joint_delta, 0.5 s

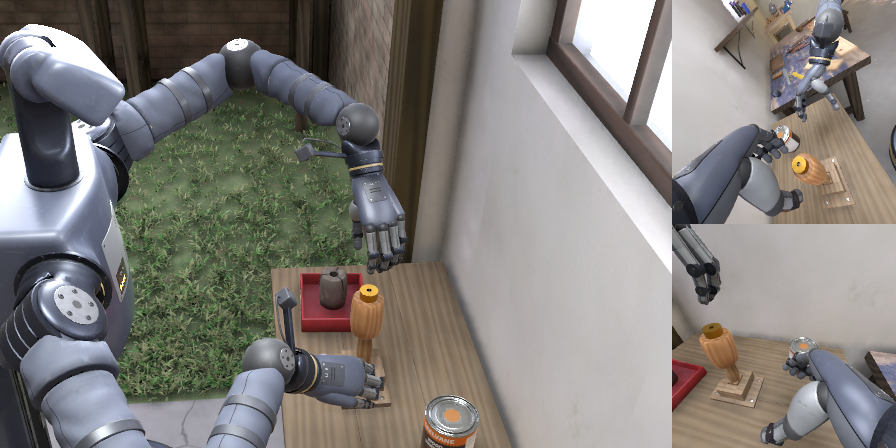R joints 51 60 -67 135 34 -58 98, 461 -110 168, 8 57 -82, 99 -13 0, 85, tips 15 -3 125, 21 96 125, 4 96 125, -12 97 122, -28 97 106. L joints 106 38 -100 97 117 -54 -24, 525 60 286, 0 0 -100, -24 97 0, 54, tips 16 -12 124, 21 -81 125, 4 -81 126, -13 -82 122, -28 -84 109. Torso joints 528. Base. Camera 294 -1014 1117, 13 81 -57, 99 -13 4

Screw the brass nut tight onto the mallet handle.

R500500500500500499500499t500499500i500501500m500500500r500500500l500501500 L505508507500507487496500t500500500i500500500m500500500r500500500l500500500 B500500500
